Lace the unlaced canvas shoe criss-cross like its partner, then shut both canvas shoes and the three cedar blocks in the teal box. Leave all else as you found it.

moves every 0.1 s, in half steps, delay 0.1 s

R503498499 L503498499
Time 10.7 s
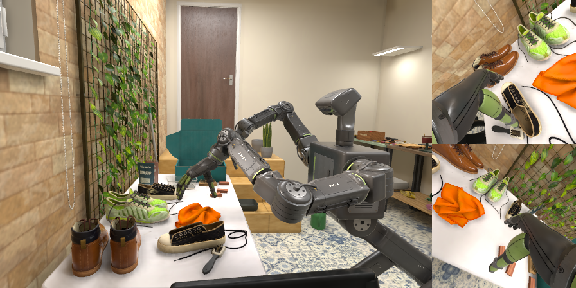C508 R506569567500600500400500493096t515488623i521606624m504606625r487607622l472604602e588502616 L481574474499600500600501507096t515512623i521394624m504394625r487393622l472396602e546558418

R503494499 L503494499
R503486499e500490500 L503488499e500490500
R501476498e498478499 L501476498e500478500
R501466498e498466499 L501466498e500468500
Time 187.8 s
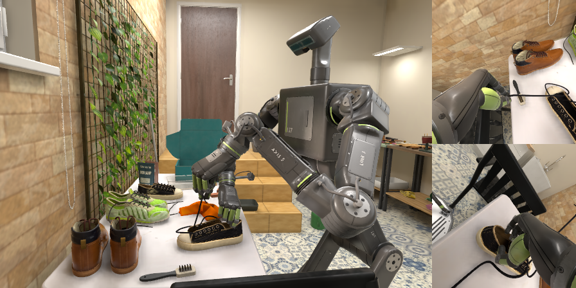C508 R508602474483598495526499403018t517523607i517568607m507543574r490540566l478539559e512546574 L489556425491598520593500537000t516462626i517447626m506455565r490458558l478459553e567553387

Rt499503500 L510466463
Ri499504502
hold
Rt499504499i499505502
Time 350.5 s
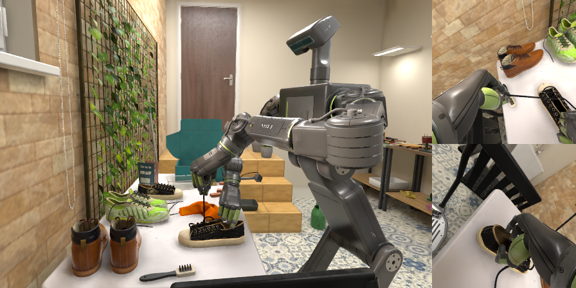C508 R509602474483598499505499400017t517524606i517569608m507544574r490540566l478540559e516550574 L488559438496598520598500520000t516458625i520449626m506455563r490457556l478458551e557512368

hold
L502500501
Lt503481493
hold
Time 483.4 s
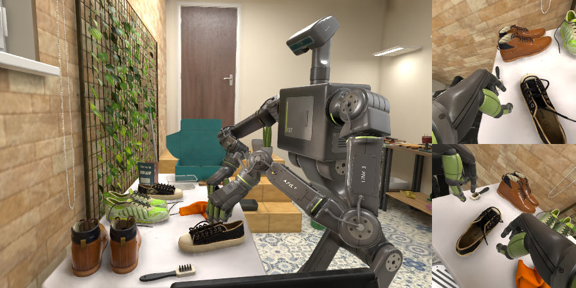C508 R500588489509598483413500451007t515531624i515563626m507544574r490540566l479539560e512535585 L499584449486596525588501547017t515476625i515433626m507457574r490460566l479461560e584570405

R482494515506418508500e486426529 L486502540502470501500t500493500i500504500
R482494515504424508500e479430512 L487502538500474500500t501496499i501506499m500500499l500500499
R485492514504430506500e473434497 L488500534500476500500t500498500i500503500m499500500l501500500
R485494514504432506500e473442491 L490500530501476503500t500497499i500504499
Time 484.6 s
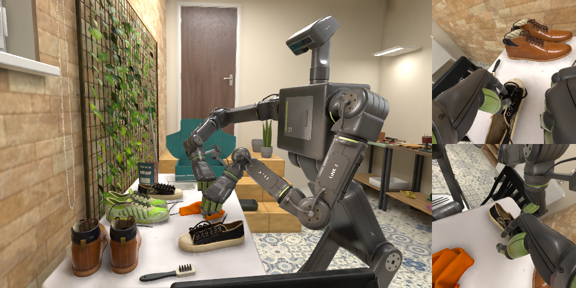C508 R489585500501600500553500415007t515531624i515563626m507544574r490540566l479539560e501511584 L489588470475595518558500581002t515466624i516441625m506457574r490460566l479461560e570572434

L492516518e479492495
L499506510e488496498
hold
hold
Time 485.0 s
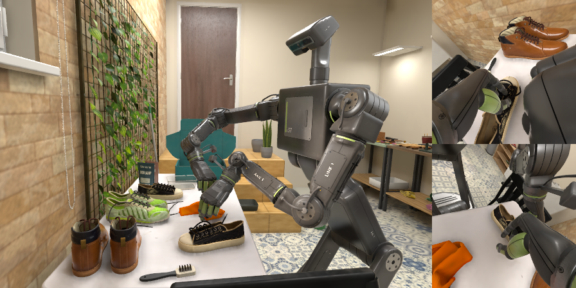C508 R489585501500600500559500419007t515531624i515563626m507544574r490540566l479539560e500512583 L488592474475595518559500581002t515466624i516441625m506457574r490460566l479461560e566571433

hold
hold
hold
L503498497
hold
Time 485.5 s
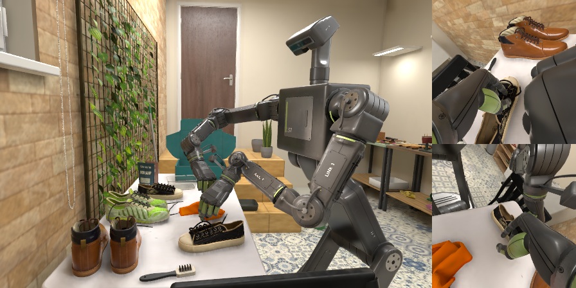C508 R489585500500600500559500419007t515531624i515563626m507544574r490540566l479539560e500512582 L488591474475595518559500581002t515466624i516441625m506457574r490460566l479461560e566571433

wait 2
Rt500499500i500502500
Rt499490502i499512502
Rt499475502i499528502
Rt500463500i499537499
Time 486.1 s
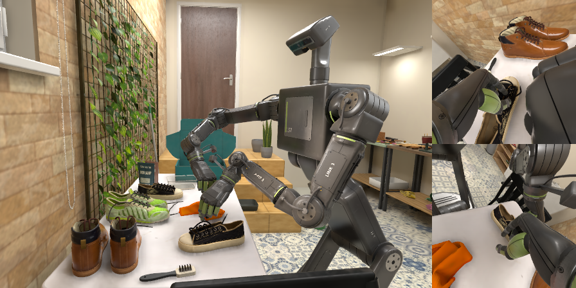C508 R489585500500600500559500419016t515526626i515570627m507544574r490540566l479539560e500512582 L488592473475595518559500581002t515466624i516441625m506457574r490460566l479461560e566571433

Rt501466497i501530496
hold
hold
hold
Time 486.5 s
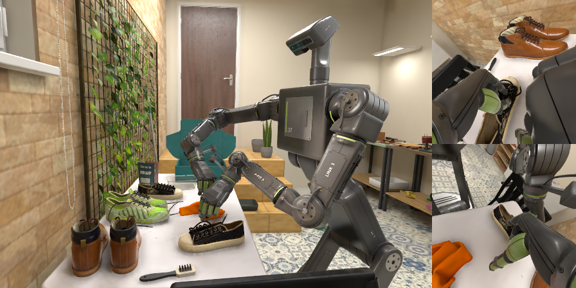C508 R489585500500600500559500419070t515489623i515605624m507544574r490540566l479539560e500512582 L488592473475595518559500581002t515466624i516441625m506457574r490460566l479461560e566571433

hold
R506502496492488506500t500515501i500489501 L499506502e494496498
R509506492485478512500t500516501 L496516505e491494495
R511508493483474513500t500514498i500487499 L494520506e489494494
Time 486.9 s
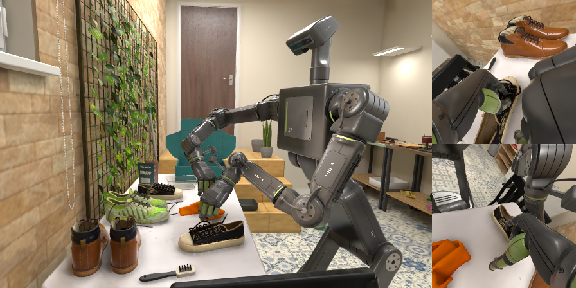C508 R489585500497600496563498423061t515495624i515599625m507544574r490540566l479539560e500512583 L487593474475595518559500581002t515466624i516441625m506457574r490460566l479461560e565570432

R511508493481474513500t500510492i500487489 L496518505t500495500i500504500e489496494
R511506493481474513500t500512485i500485483 L499508502e493498496
R511508493480474514500t500510485i501489485 Li501504500e496498499
R511508493480474514500t501511489i501490492 L503498499t500496500i501505500
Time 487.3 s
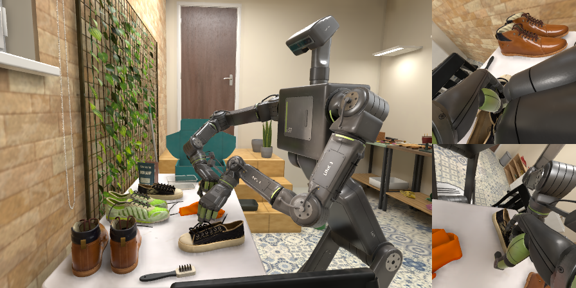C508 R490587498490598481577496437034t516513614i515579612m507544574r490540566l479539560e502515584 L486596475475595518559500581000t515462624i516444626m506457574r490460566l479461560e564570431

R511508493481474513500t502515495i502490498 L503498499502502501500t500495500
R509508492481474513500t501510499i501488500 L504494499504520501500i501506499
R508508494483474513500t501509500i501489500 L506490500506540502500t500492499i501507498
R509508492483474513500i500495500 L507488498508548503500t500492499
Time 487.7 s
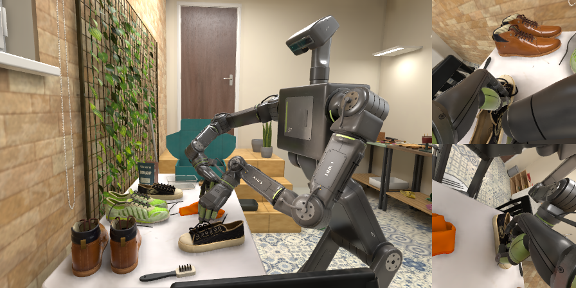C508 R492589496486592464589496454014t517526607i517567608m507544574r490540566l479539560e503518585 L487595475477595522567499574000t515462625i517445626m506457574r490460566l479461560e564570429

R507508492481474513500i500497500 L507486498508550503500t500494498r500500499e506490432
R509510492481474513500t499498500 L506486500508550503500t501489496i502512496m500500498r500500498l500500498e502484431
R506510494480474514500t500497499i501495499m500500498r500500499l500500498 L506488500508550503500t501485494i502517494m500500497r500500497l501500497e503482436
R506510494480474514500t500503500i500499500m499500500r499500500l501500500 L506492500509550503500m500500497r500500497e502480437
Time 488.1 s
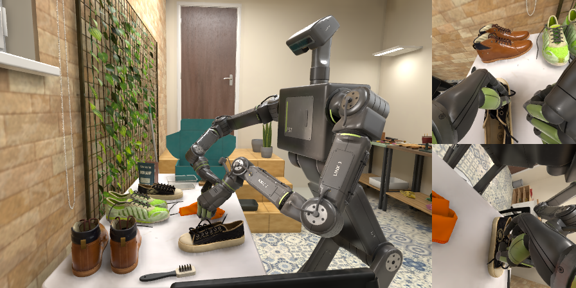C508 R493591494485585449596500473009t517529607i518563608m507544574r490540566l479539560e505522585 L488593476486593533589497545000t515461625i517445626m506457573r490460565l478461559e566568415

R509510492481474513500t500502499i500498499 L507494498509550503500m500500497r500500497l501499497
R509508492483474513500t500504500i499501500m500500501r500500501l500500501 L507496498508550503500m500500497r500500497
R506508494483476513500t500500499i500499499 L507498498508550503500m500500497r500500497l500500498
R504504495489486509500t501502499i501497499m500500498r500501498l500501498 L508502501508550501500m500500497r500500497l500500498
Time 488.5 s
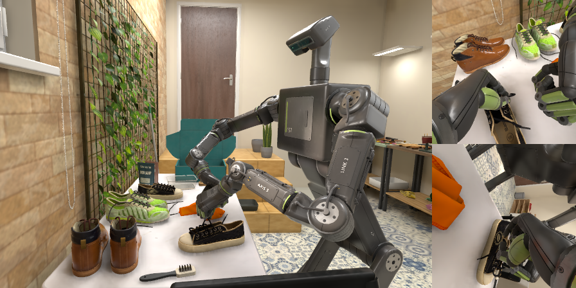C508 R495593492489575435599507491006t517531606i518561607m506543574r490540566l479539560e506525584 L490593476499591541600498508000t515461625i516446626m506457569r490460561l479460555e566563402

Rt500501500i500501500m500500501r500501500l501500500 L508502501508550501500m500500497l500500498
Rm500500501 L507502498508550503500m500500497r500499497l500499498
Ri499502501m500500501r500500501l500500501 L507502498508548503500m500500497l500499498e473458468
L504500499506530502500l500499498
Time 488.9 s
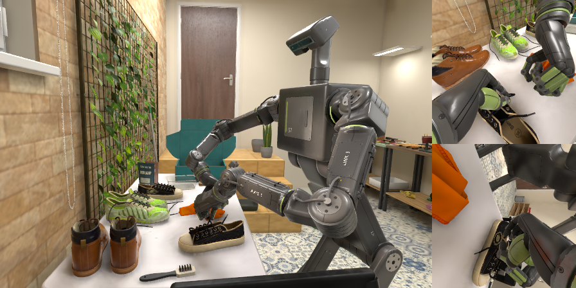C508 R495594492489573432599510495005t517532606i518561607m506543574r490541566l479539560e506526584 L492594477514589543596499471000t515461625i516446626m506456566r490459558l479460553e563556393

Lm500499498r499499499
Lr499499499l500499499
Lm500499499
Lr500499499
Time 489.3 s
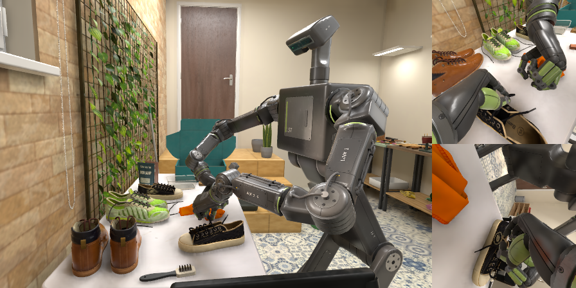C508 R495594492489573432599510495005t517532606i518561608m506543574r490541566l478539560e506526584 L493594477517588544593500463000t515461625i516446626m506456563r490458557l478458551e560552391

hold
Lr500499499
L503494499
R503498499 L503490499
L499488497506506496500
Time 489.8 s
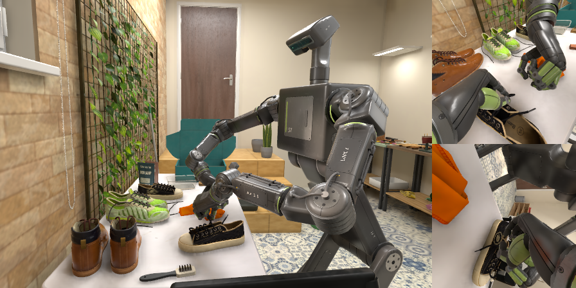C508 R495594492489573432599510495005t517532606i518561608m506543574r490541566l478539560e506526584 L493593477517588544593500463000t515461625i516446626m506455563r490457556l478458551e560552391

L497490497515514486500
L494494494521520482500
L494496494525522481500
L492496493525522481500
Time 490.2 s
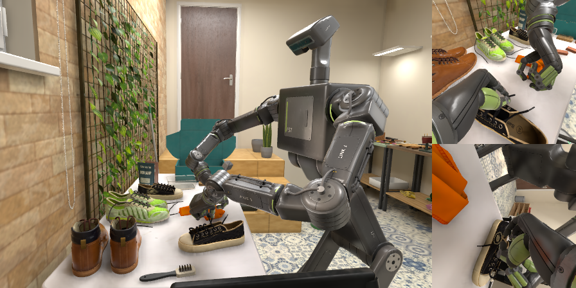C508 R495594492489573432599510495005t517532606i518561608m506543574r490541566l478539560e506526584 L492592476531581550588495453000t515461625i516446626m506455563r490457556l478458551e557550391

L494498494525524481500
L496498494525524481500
L495498496524522481500
L497498497518518485500
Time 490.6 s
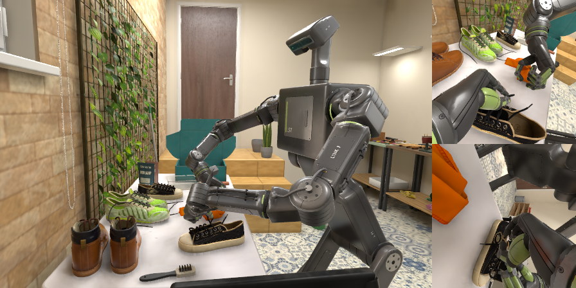C508 R495594492489573432599510495005t517532606i518561608m506543574r490541566l478539560e506526584 L491592475551565556578493437000t515461625i516446626m506455563r490457556l478458551e552550397

L501496498511508493500
L503498499
L504498499500500500500
L503498499
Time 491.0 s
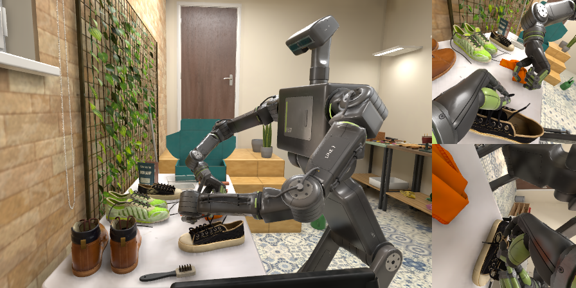C508 R495594492489573432599510495005t517532606i518561608m506543574r490541566l478539560e506526584 L490592475558558557574493433000t515461625i516446626m506455563r490457556l478458551e549551402

hold
hold
hold
hold
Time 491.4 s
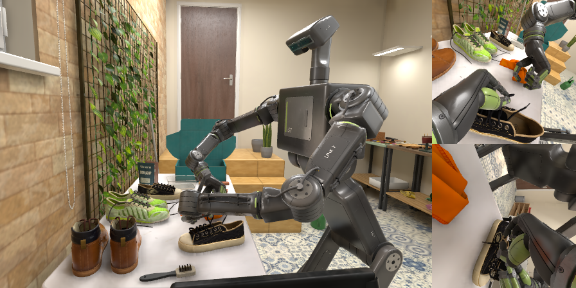C508 R495594492489573432599510495005t517532606i518561608m506543574r490541566l478539560e506526584 L490592474558558557574493433000t515461625i516446626m506455563r490457556l478458551e548550402

R503498497500498500500
R503502486497490501500
R500506477495482502500
R500510470495480502500
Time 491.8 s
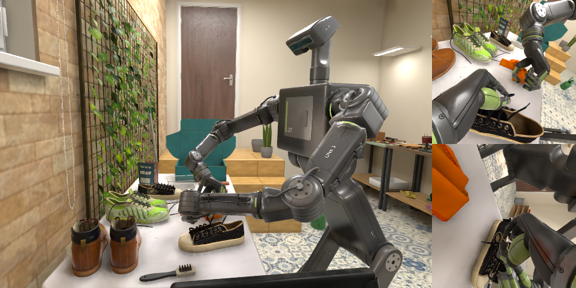C508 R495594490492572431599510500005t517532606i518561608m506543574r490541566l478539560e505527583 L491592475558558557574493433000t515461625i516446626m506455563r490457556l478458551e548550402

R500510470495480502500
R500510475496486501500e484508465
R501510479497492501500
R502512482
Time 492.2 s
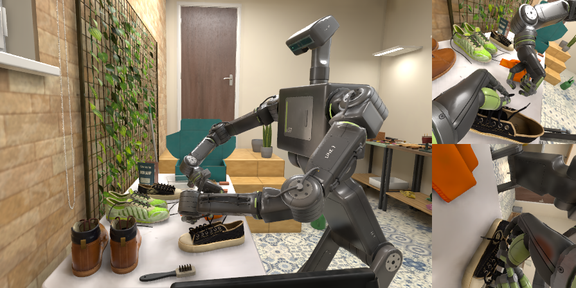C508 R495597484501569428599511511005t517532606i518561608m506543574r490541566l478539560e502530575 L490592474558558557574493433000t515461625i516446626m506455563r490457556l478458551e548550402

R503512484500500500500
R503508491
hold
hold
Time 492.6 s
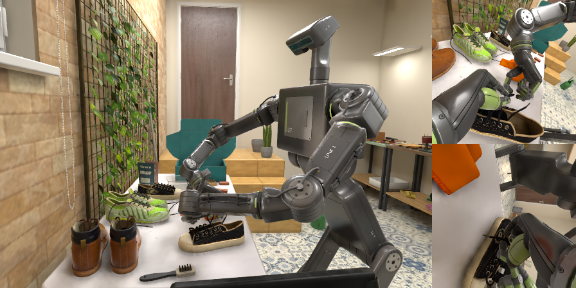C508 R495599482501569428599511512005t517532606i518561608m506543574r490541566l478539560e501532571 L491592474558558557574493433000t515461625i516446626m506455563r490457556l478458551e549550402

Rt500505500i500495500
hold
Ri500495500
Ri501495500
Ri501495500
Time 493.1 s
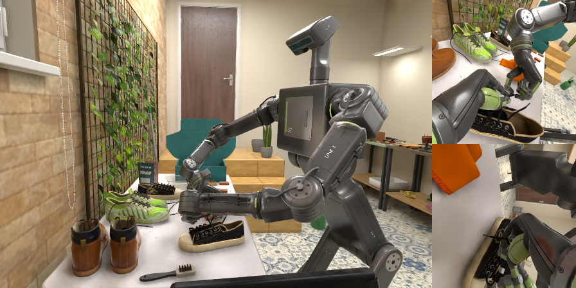C508 R495599482501569428599511512000t517537606i518557608m506543574r490541566l478539560e501532571 L491592474558558557574493433000t515461625i516446626m506455563r490457556l478458551e549550402

Rt500501500i501495499
Rt500502500i500495499
Rt500504500i500495499
Rt500505500i501495498
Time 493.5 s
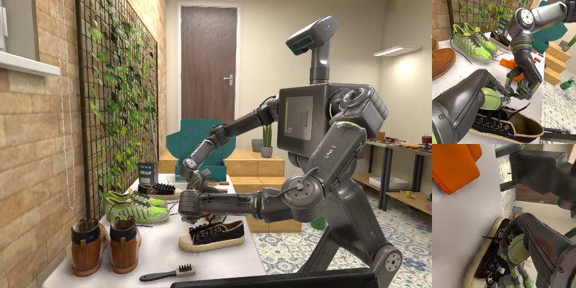C508 R495599482501569428599511512000t517537607i519553609m506543574r490541566l478539560e501532571 L491592474558558557574493433000t515461625i516446626m506455563r490457556l478458551e548550402

Rt500501499i500498499
Rt500503498i501495497l500500499
Rt501506496i502493495m500500497r500500497l500500497
Rt501508496i502492495l501500497
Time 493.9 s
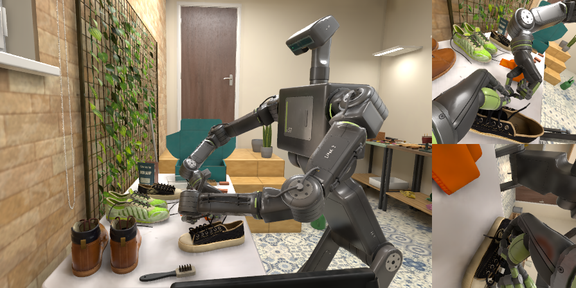C508 R495599482501569428599511512000t517537607i519553609m506543574r490541566l478539560e501532571 L490592474558558557574493433000t515461625i516446626m506455563r490457556l478458551e548550402

Rt501508496i501492495m500500497r500500497
Rm500500497r500500497l501501498
Rm500500497l501501498
Rm500500497r500500497l500500498
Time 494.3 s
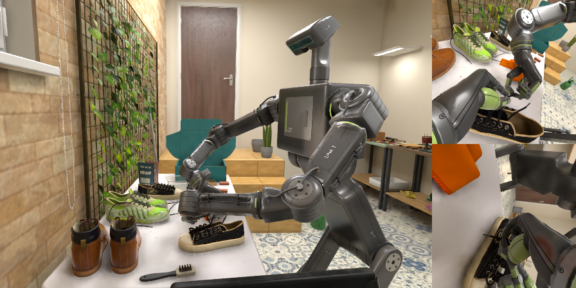C508 R495599482501569428599511512000t518538607i520552609m506543570r490541562l479540556e501532571 L491592474558558557574493433000t515461625i516446626m506455563r490457556l478458551e548550402

Rm500500497r500500497l500500498
Rm500500497l500500498
Rm500500497r500501497l500501498
Rm500500497l500501498
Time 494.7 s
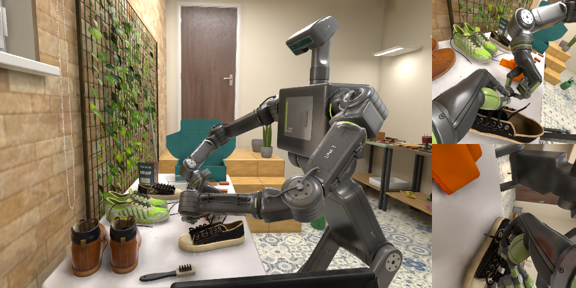C508 R495599482501569428599511512000t518538607i519552609m506543566r490540559l479540554e501532571 L491592474558558557574493433000t515461625i516446626m506455563r490457556l478458551e548550402

Rm500501498
Rr500501499l500501499
Rm500501499l500501499
Rm500501499r499501499 Li503515495
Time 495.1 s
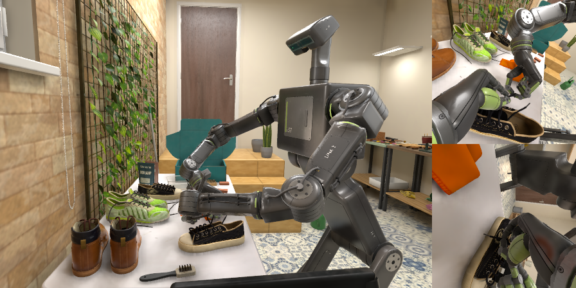C508 R495599482501569428599511512000t518538607i519552609m506544563r490542557l478542551e501532571 L491592474558558557574493433000t515461625i516446626m506455563r490457556l478458551e548550402

Rr499501499 Lt501489496i502510496m500500502r500500502l500501501
Lt500498498i500501499m500500506r500501504l501503503
Lt499504499i498492500m500503509r500502508l501502507
Lt500504499i498487501m500502508r500501505l501501505
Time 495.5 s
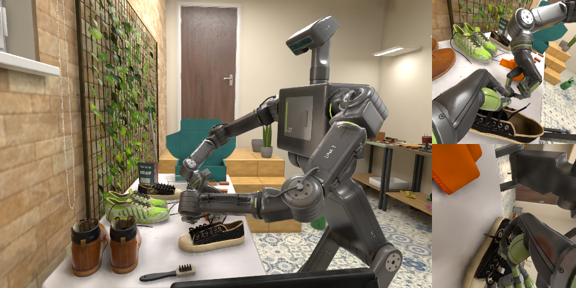C508 R495599482501569428599511512000t518538607i519552609m506545563r490543556l478542551e501532571 L490592474558558557574493433000t515464626i517449626m506456567r490458559l478460553e548550402

Lt500504499i499489499m500500506l500500503
Li499495499m500499502r500500502l500500502
Lt500501500i500500499m500499501
L503496499i500501500r500500502
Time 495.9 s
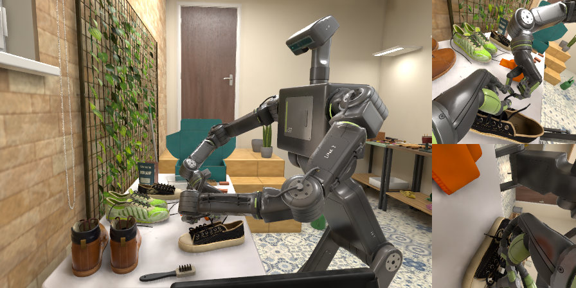C508 R495599482501569428599511512000t518538607i519552609m506545563r490543556l478542551e501532571 L490592474558558557574493433006t515468624i515438625m506457574r490459564l478461558e548550402

L496486488r500500502l500500501
R503496499500502500500 L488476473498498499500
R499492497509524492500 L497476459492484499500r500501501
R497488497518548483500 L512482451482466498500
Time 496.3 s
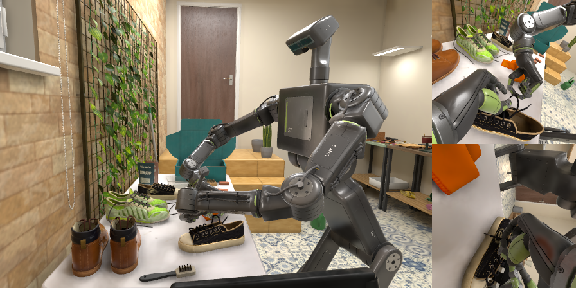C508 R495599481500569428599510509000t518538607i519552609m506545563r490543556l478542551e501532572 L489589471557559557575492434006t515468625i515438625m506456574r490459566l478461559e548549400

R495484496523560476500 L528490444474450495500
R495482496523562476500e501480522 L535492442470440494500
R491482497522562480500e496472518 L536496449470436494500
R491484497521562482500e495470515 L532496462470438494500
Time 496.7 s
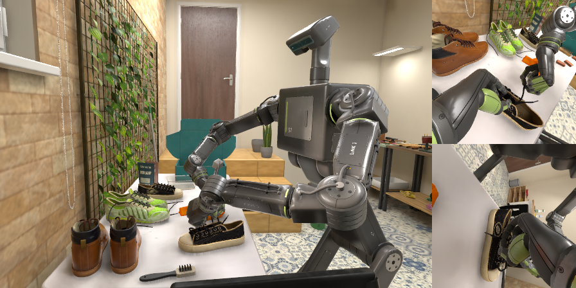C508 R492597481484582445594496467000t518538607i519552609m506545563r490543556l478542551e502529576 L493587459535570563593480470006t515468625i515438625m506456574r490460566l478461559e562545383

R489486496522560486500e489464507 L525498483470440494500
R489488496523558489500e482458496 L518502504470438496500
R487488495520556490500e475446487 L513506519472438497500
R489490496518554491500e476450483 L506506525472440497500
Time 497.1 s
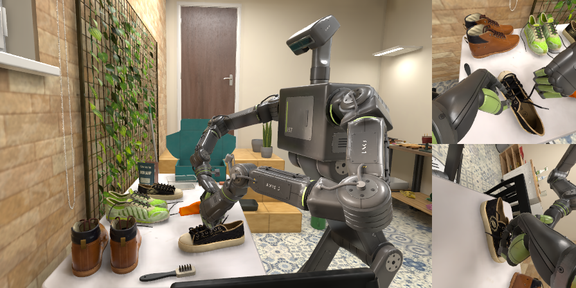C508 R489595481473591469570497429000t518538607i519552609m506545563r490543556l478542551e500521578 L497588456510582557595476518006t515468625i515438625m506456574r490460566l478461559e570543376

R489490496513552492500e487472489 L504504527474446495500
R489490494505554491500e505510504 L504502518482464496500e473536554
R487492494498558493500e525550519
R485494495494564494500e537570523 L501500503498498499500
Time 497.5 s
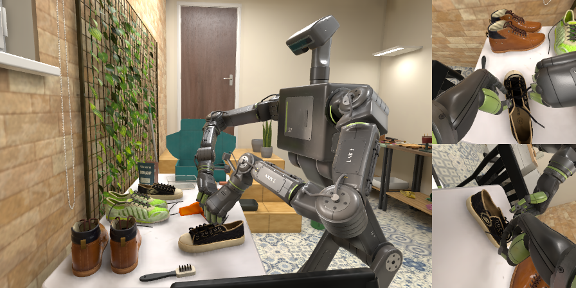C508 R486593481470595487537499407000t518538607i519552609m506545563r490543556l478542551e497516576 L497589460495589545584479551006t515468625i515438625m506456574r490460566l478461559e565552388

R483494494490566492500
R483496494479564487500
R485496495465558484500 L503498499
R491498497458552481500
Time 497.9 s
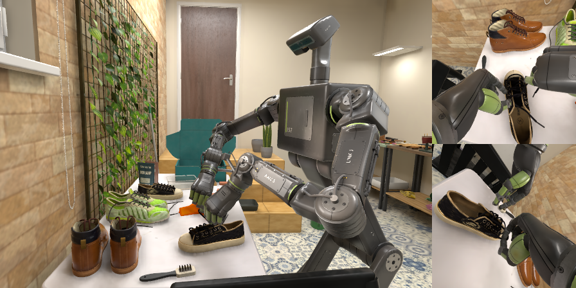C508 R482593480473596489490487401000t518538607i519552609m506545563r490543556l478542551e505530581 L497589460495589545584479551006t515468625i515438625m506456574r490460566l478461559e564553389

R492500497456552481500
R494500500467538487500
R498500499485518495500
R501498498
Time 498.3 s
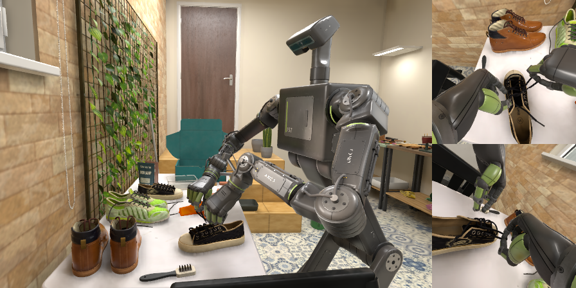C508 R480593479478593472459465416000t518538607i519551609m506545563r490543556l478542551e519543586 L497589460495589545584479551006t515468625i515438625m506456574r490460566l478461559e565553389

hold
hold
hold
hold
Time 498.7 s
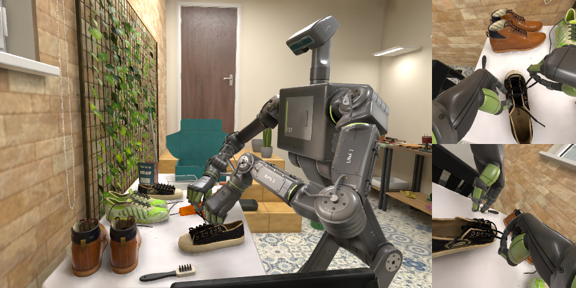C508 R480593479478593472458465416000t518538607i519551609m506545563r490543556l478542551e520544586 L497589460495589545584479551006t515468625i515438625m506456574r490460566l478461559e565553389

hold
hold
Re507508498
Re522524497
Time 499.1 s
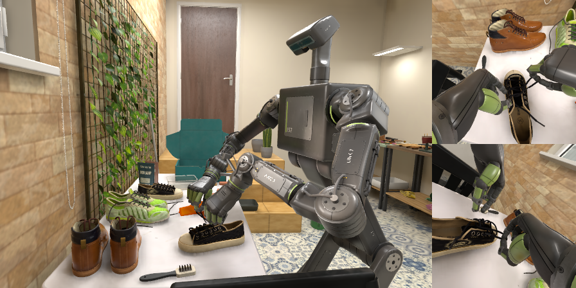C508 R480593479478593472458465416000t518538607i519551609m506545563r490543556l478542551e520544586 L497589460495589545584479551006t515468625i515438625m506456574r490460566l478461559e565553389

Re532536494
Re537540491
R501496498499500502500e538540488
Re541540484
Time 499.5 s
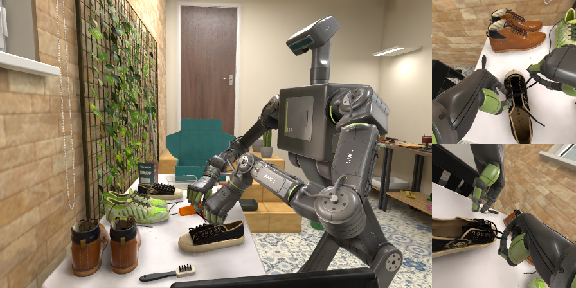C508 R481593479478593472458465416000t518538607i519551609m506545563r490543556l478542551e526550585 L497589460495589545584479551006t515468625i515438625m506456574r490460566l478461559e564553389

Re543542479
R500498500e544540477
Re529524484
hold
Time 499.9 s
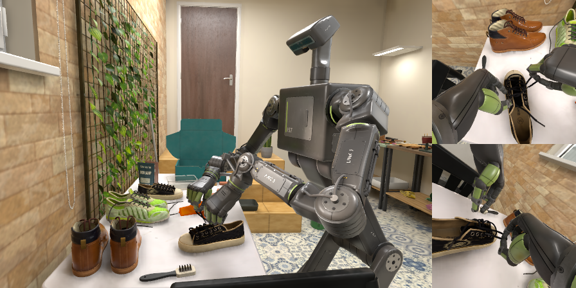C508 R480593479478593471458464417000t518538607i519551609m506545563r490543556l478542551e535559580 L497589460495589545584479551006t515468625i515438625m506456574r490460566l478461559e564553389

hold
hold
hold
R502496507 L502502518482516496500t500497500i500502500
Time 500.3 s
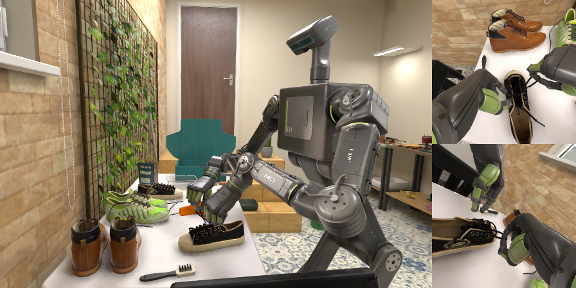C508 R480593479478593471458464416000t518538607i519551609m506545563r490543556l478542551e536560580 L497589460495589545584479551006t515468625i515438625m506456574r490460566l478461559e565553389

R502498513499498496500 L504508537467532493500t500494500i500504500
R502502513496496486500 L505510542465534492500i500504500
R503504510493492478500 L504514533470526494500t500494500i501505500
R504504506492490474500 L504518520482516496500t500495500i501505500
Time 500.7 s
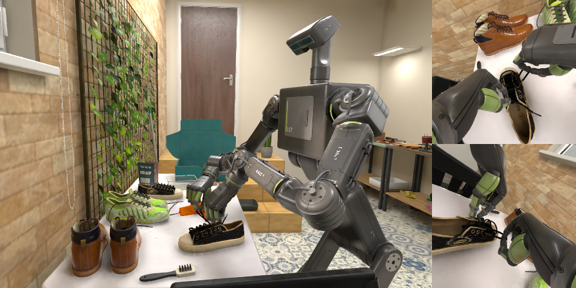C508 R481593481485594469458466416000t518538607i519551609m506545563r490543556l478542551e534557582 L498592466506597524592485537000t515463625i516442625m506456574r490460566l478461559e556552395

R505504504494492475500 L505522510t500495500i501505500
R504500501497494484500 L503524503i501505500
L499522502t500496499i500503499l501500500
R503498499 L490512499t501491497i501508497m500500498r500500498l501500499
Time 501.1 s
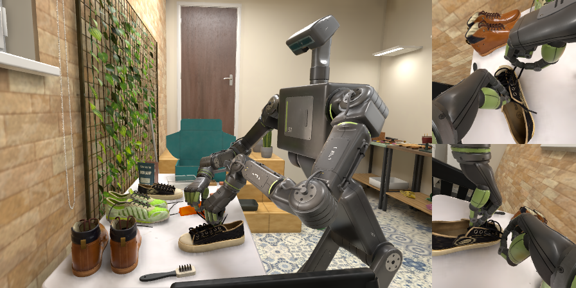C508 R482594482500594465457468415000t518538607i519551609m506545563r490543556l478542551e528552585 L498597468508598519593486534000t515459625i517446626m506456574r490460566l478461559e553553399

L484504497501498503500t501488496i501510496m500500497l501500498
L492498499503494510500t501493497i501504498m500500498
L504494501506490515500t500502499i499493501m500500501r500500501l500500501
L511494504505488516500t500507499i498489500m500500503e514510496
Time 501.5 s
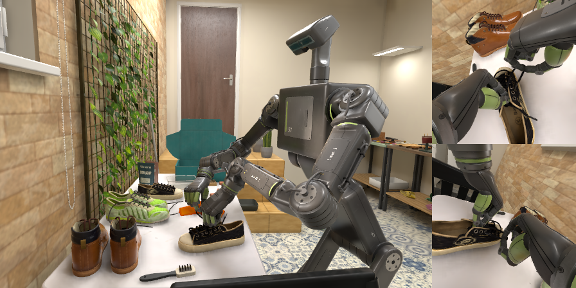C508 R482594482500594465457468415000t518538607i519551609m506545563r490543556l478542551e528552585 L496598468504598521593489536000t515460625i517450625m506456572r490460564l479461557e554553399

L511496506505486516500t500507500i498488501
L506496506507486517500t500506500i499492499m500500501r500500501l500500501
L506498506506488515500
L505498504503492510500
